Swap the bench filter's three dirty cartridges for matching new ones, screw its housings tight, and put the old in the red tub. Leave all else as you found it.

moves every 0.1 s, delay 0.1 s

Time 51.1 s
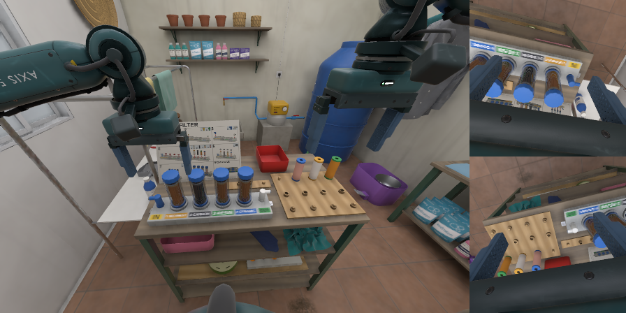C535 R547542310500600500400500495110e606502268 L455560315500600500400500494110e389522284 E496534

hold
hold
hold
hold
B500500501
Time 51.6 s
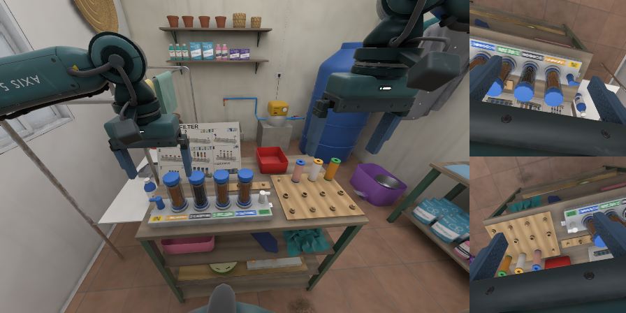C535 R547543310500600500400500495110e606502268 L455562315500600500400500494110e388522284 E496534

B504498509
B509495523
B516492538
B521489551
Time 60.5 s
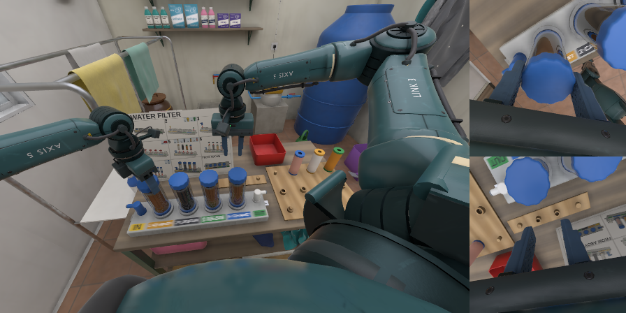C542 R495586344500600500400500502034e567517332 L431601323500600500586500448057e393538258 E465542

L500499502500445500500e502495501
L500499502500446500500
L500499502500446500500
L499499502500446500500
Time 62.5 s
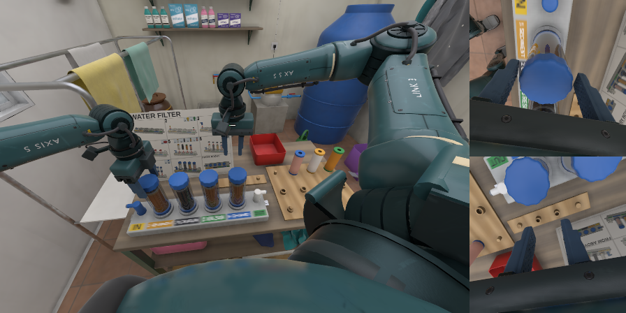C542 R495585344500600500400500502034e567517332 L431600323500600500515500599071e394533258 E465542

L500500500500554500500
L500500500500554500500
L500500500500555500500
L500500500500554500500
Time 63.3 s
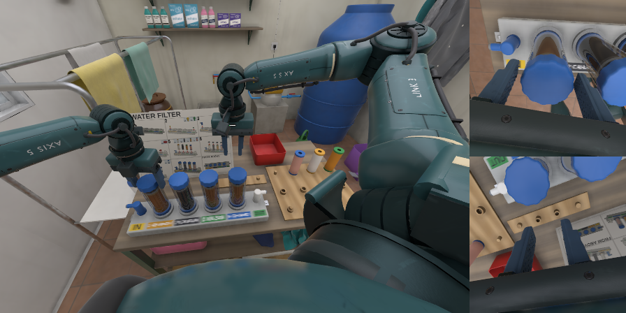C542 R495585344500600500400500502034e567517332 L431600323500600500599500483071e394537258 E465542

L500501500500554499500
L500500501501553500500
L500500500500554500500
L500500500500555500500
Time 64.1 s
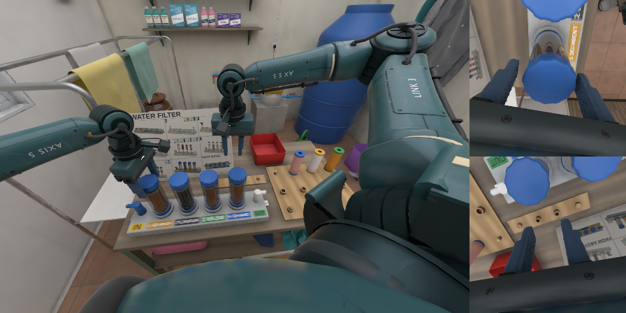C542 R495585344500600500400500502034e567517332 L431600323500600500482500402071e394539258 E465542

L500500500500555500500
L500500500500550500460
L500500500500531500460
L500500500500507500460
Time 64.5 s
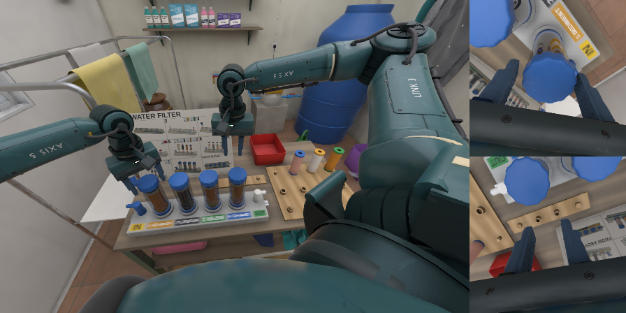C542 R495585344500600500400500502034e567517332 L431600323500600500420500439066e393540258 E465542

L500500500500478500460
L501500501500457500490e502495502
R500500500 L501500501500448500490
L502500501500446500490
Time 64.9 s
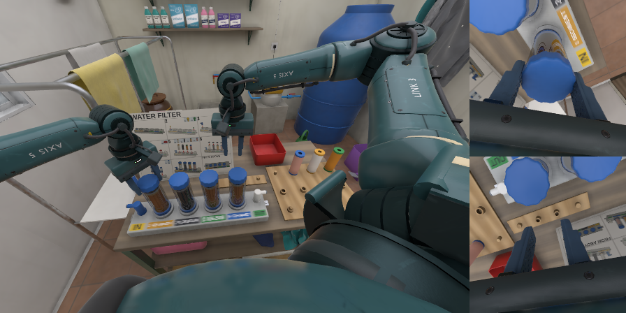C542 R495585344500600500400500502034e567517332 L431600323500600500440500420057e394539258 E465542

L502500501500445500500
L502500502500445500500
L502500502500445500500
L502500502500445500500
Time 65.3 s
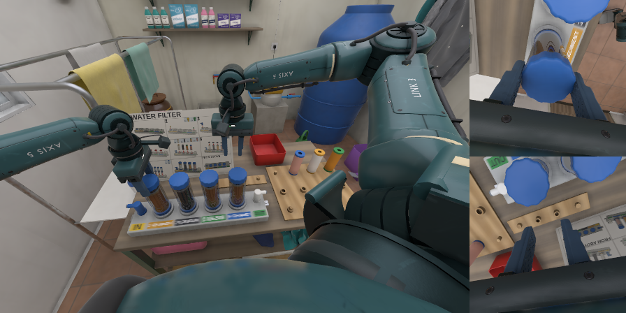C542 R495586344500600500400500502034e567517332 L431600323500600500514500401057e394538258 E465542

L502500503500445500500
L502500503500445500500
L501500503500445500500
L501500503500446500500e502494501
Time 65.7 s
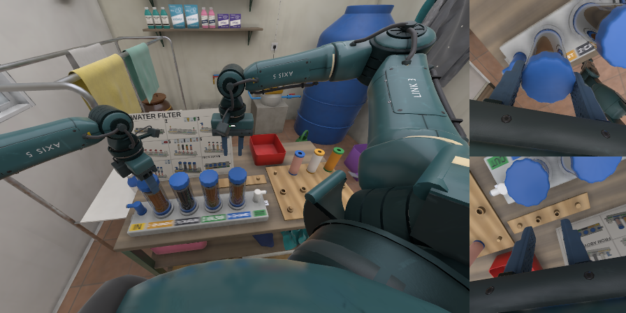C542 R495585344500600500400500502034e567517332 L431600323500600500586500448057e393538258 E465542

L501500504500445500500
L501500504500445500500
L501500504500444500500
L500500504500445500500
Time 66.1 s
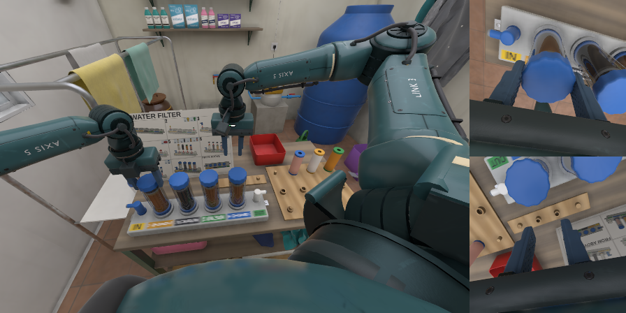C542 R495585344500600500400500502034e567517332 L431600323500600500597500525057e394536258 E465542

L500500504500446500500
L500500504500445500500
L499500503500445500500
L499500503500445500500
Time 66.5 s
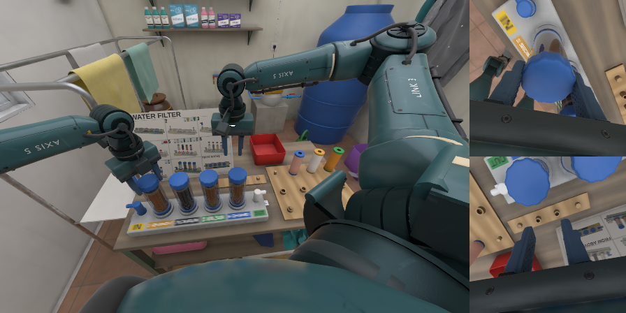C542 R495585344500600500400500502034e567517332 L431600323500600500551500586057e394535258 E465542

L499500503500444500500e502493500
L499500503500444500500
L499500502500446500500
L499500502500448500500
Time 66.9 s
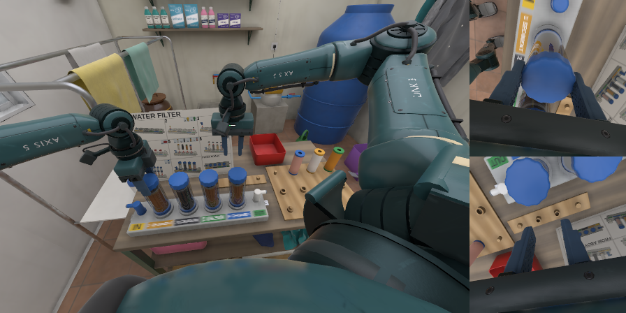C542 R495585344500600500400500502034e567517332 L431600323500600500475500597057e395532258 E465542

L499500502500466500500
hold
L499500501500497500500
hold
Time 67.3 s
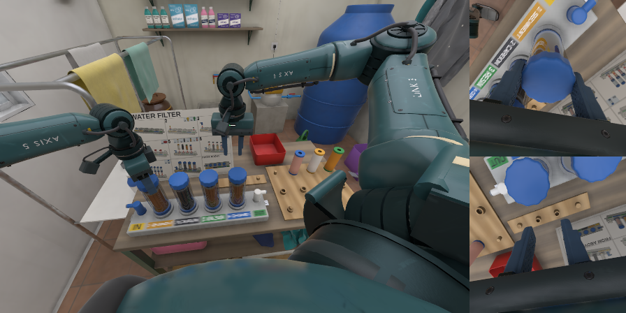C542 R495585344500600500400500502034e567517332 L431600323500600500440500580057e395531258 E465542

hold
hold
L499500501500503500514
L499500501500522500500
L500500501500542500500
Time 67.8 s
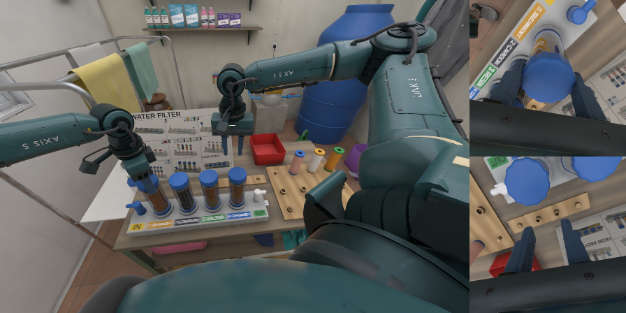C542 R495585344500600500400500502034e567517332 L431599323500600500441500581060e395531258 E465542

L500500500500552500500
L500500500500554500500
L500500500500554500500
L500500500500554500500
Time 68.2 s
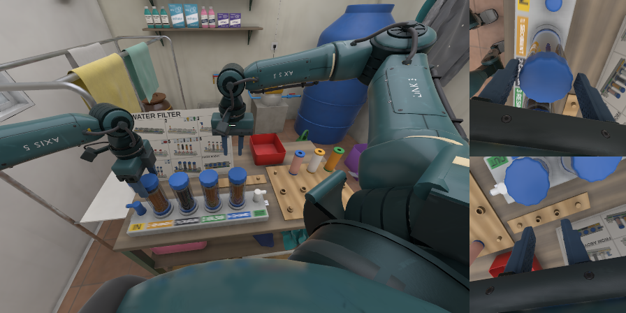C542 R495585344500600500400500502034e567517332 L431599323500600500505500600071e395533258 E465542

L500500500500555500500
L500500500500555500500
L499500500500554500500
L499500500500554500500
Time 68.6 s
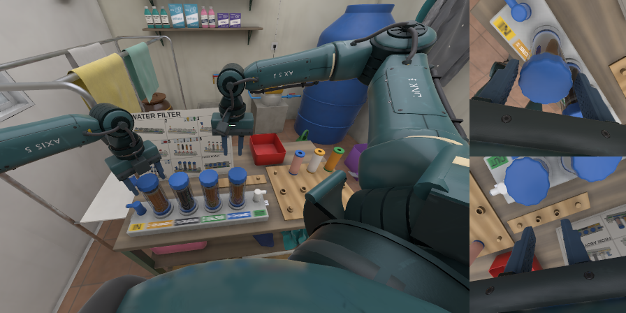C542 R495585344500600500400500502034e567517332 L431599323500600500575500566071e394535258 E465542

L500500500500554500500
L500500500500554500500
L500500500500555500500
L500500500500554500500e500500500
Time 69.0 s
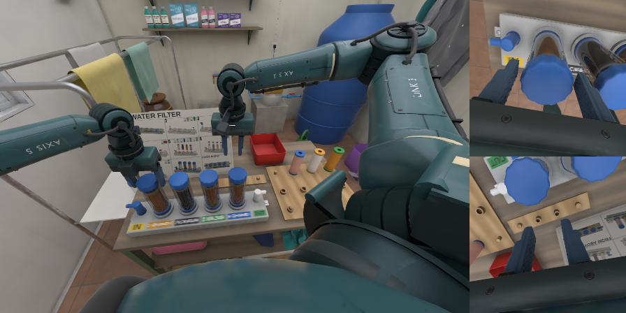C542 R495585344500600500400500502034e567517332 L431599323500600500600500493071e394537258 E465542

L500500500500554500500
L500500500500554500500
L500500500500555500500
L500500500500555499500
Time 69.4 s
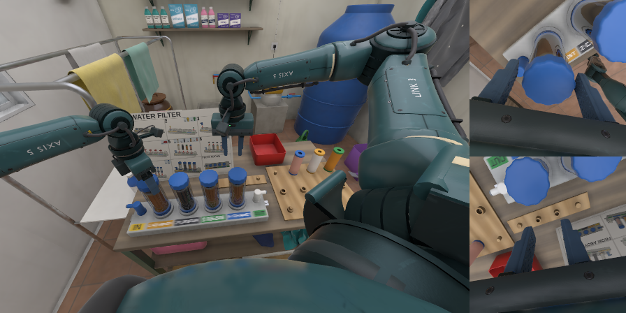C542 R495585344500600500400500502034e567517332 L431600323500600500565500424071e394537258 E465542

L500500500500554499500
L500500500500554500500
L500500500500554500500
L501500500500554500500
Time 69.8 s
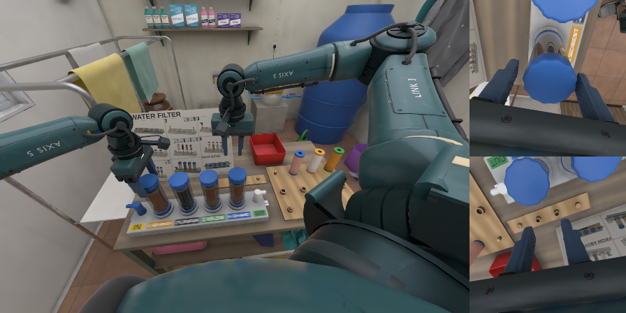C542 R495585344500600500400500502034e567517332 L431600323501600500501500400071e394539258 E465542

L500500500500554500500
L500500500500551500460
L500500500500532500460
L500500500500507500460
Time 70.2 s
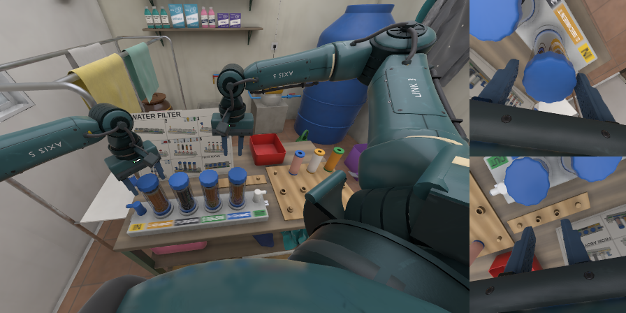C542 R495585344500600500400500502034e567517332 L431600323500600500424500434069e394540258 E465542

L501500500500478500460
L501500501500457500490
L501500501500448500490e500494499
L502500501500445500490
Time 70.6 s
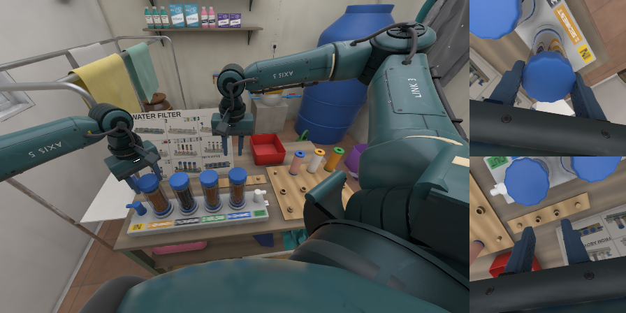C542 R495585344500600500400500502034e567517332 L431600323500600500439500421057e394540258 E465542

L502500501500444500500
L502500502500444500500
L502500502500445500500
L502500502500445500500
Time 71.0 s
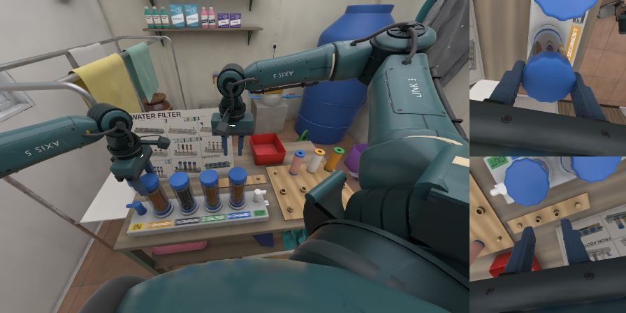C542 R495585344500600500400500502034e567517332 L431599323500600500514500401057e394538258 E465542

L502500503500445500500
L502500503500445500500
L502500503500445500500
L501500504500444500500
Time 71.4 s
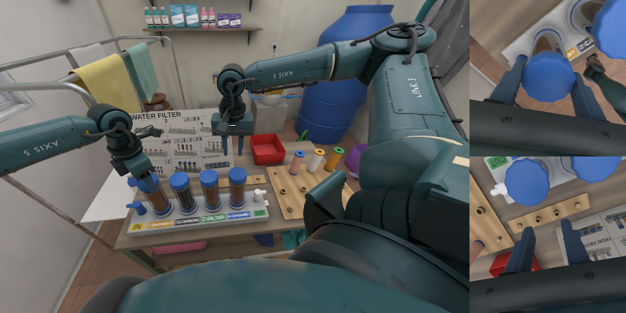C542 R495585344500600500400500502034e567517332 L431599323500600500574500432057e393537258 E465542

L501500504500445500500
L501500504500445500500
L501500504500444500500
L500500504500444500500e504493503
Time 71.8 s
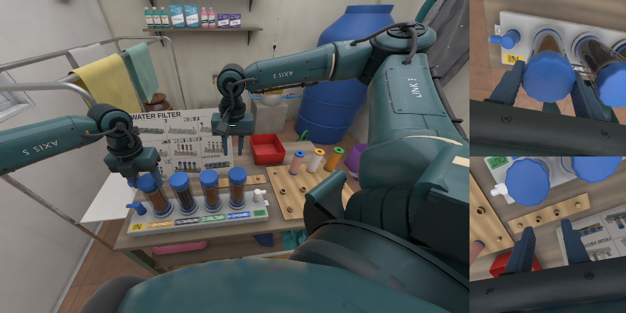C542 R495585344500600500400500502034e567517332 L431599323500600500599500514057e393536258 E465542

L500500504500444500500
L500500504500445500500
L499500504500445500500
L499500503500445500500
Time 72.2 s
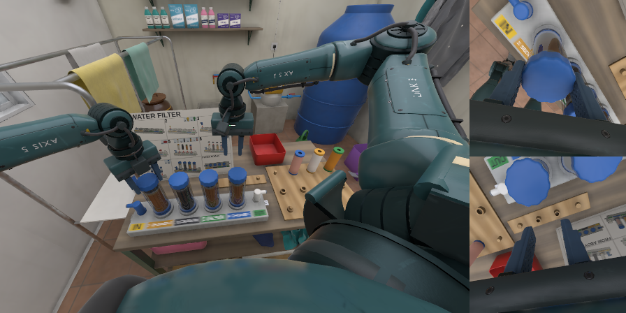C542 R495585344500600500400500502034e567517332 L431599323500600500559500580057e394534258 E465542

L499500503500444500500
L499500503500444500500
L499500502500445500500
L499500502500448499500
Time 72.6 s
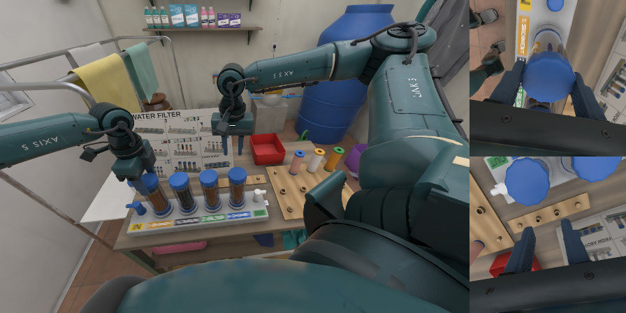C542 R495585344500600500400500502034e567517332 L431599323499600500485500599057e395532258 E465542

L499500502500467499500
L499500501500486499500
hold
hold
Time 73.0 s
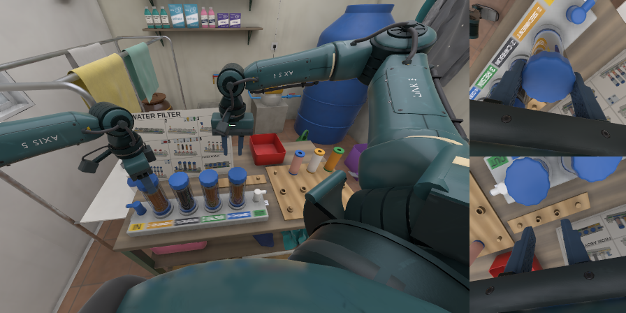C542 R495585344500600500400500502034e567517332 L431599323499600500441500581057e395531258 E465542

L499500501500521499514
L499500501500543499500
L500501500500553500500
L500500500500555500500
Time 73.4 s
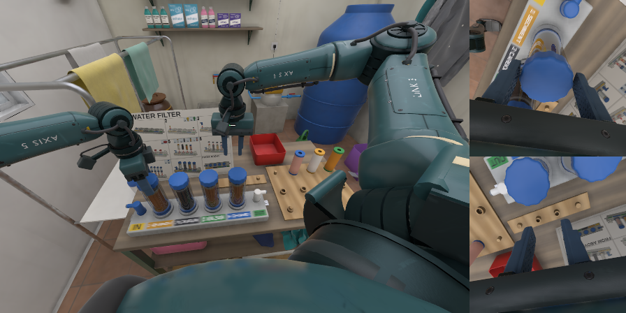C542 R495585344500600500400500502034e567517332 L431599323500600500466500594071e395532258 E465542

L500500500500555500500
L500500500500554500500
L500500500500554500500
L500500500500554500500
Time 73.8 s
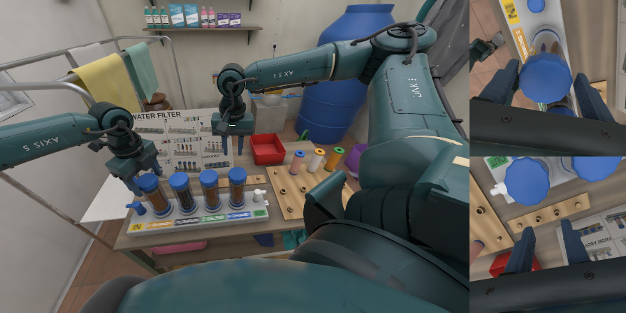C542 R495585344500600500400500502034e567517332 L431599323500600500543500590071e394534258 E465542

L499500500500554500500e500499500
L500500500500554500500
L500500500500555500500
L500500500500554500500
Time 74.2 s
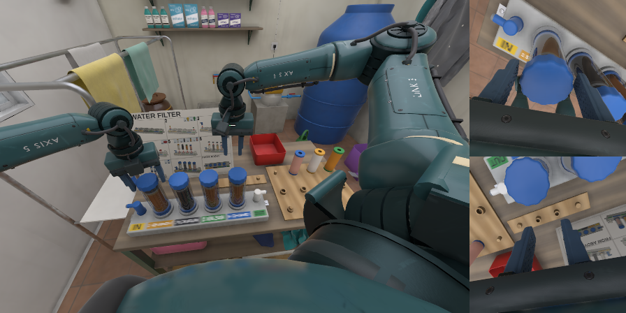C542 R495585344500600500400500502034e567517332 L431599323500600500591500542071e394535258 E465542

L500500500500554500500
L500500500500555500500
L500500500500554500500
L500500500500554499500
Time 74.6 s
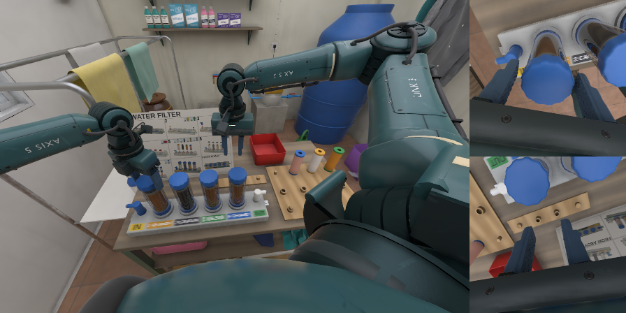C542 R495585344500600500400500502034e567517332 L431599323500600500593500465071e394536258 E465542

L500500500500554499500
L500500500500554500500
L500500500500555500500
L501500500500554500500
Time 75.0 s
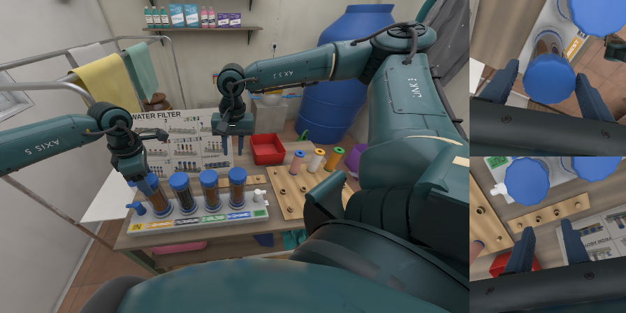C542 R495585344500600500400500502034e567517332 L431599323500600500531500405071e394538258 E465542

L500500500500553500500
L500501500500554500500
L500500500500555500500
L500500500500551500460
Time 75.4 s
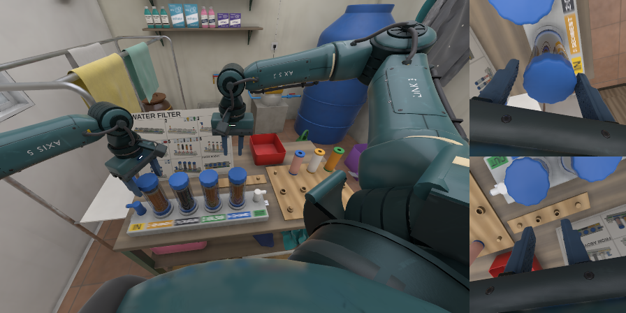C542 R495585344500600500400500502034e567517332 L431599323500600500454500411071e394539258 E465542

L500500500500531500460
L500500500500506500460
L501500501500478499460
L501500501500458500490e500495499
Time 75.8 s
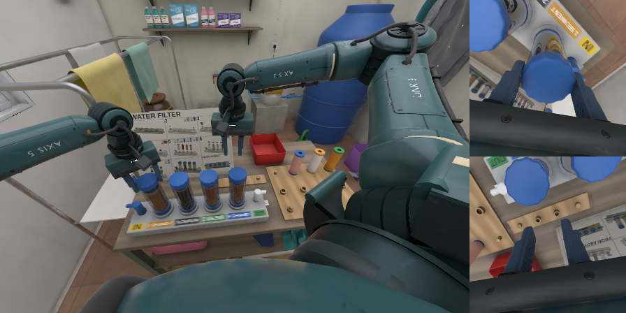C542 R495585344500600500400500502034e567517332 L431599323500600500419500442058e394539258 E465542

L501500501501447500490
L501500501501445500490
L502499502500444500500
L502499502500445500500
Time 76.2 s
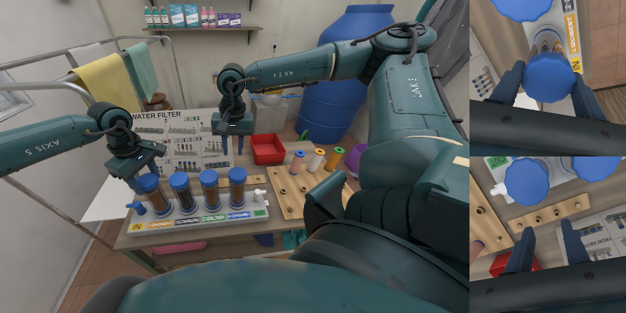C542 R495585344500600500400500502034e567517332 L431599323500600500475500403057e394538258 E465542

L502499502500445500500
L502499502500445500500
L502499503500445500500
L502499503500445500500
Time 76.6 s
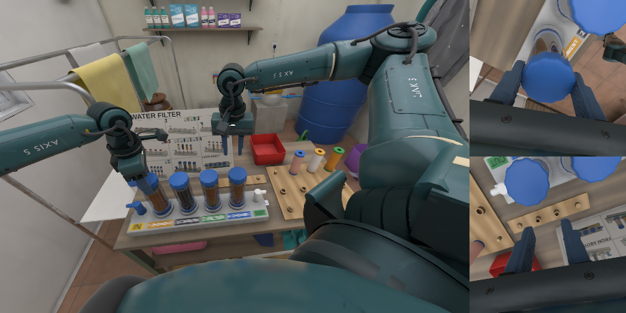C542 R495585344500600500400500502034e567517332 L431599323500600500542500409057e394537258 E465542

L502499503500445500500
L502499503500444500500
L501499503500445500500
L501499504500445500500e503494502
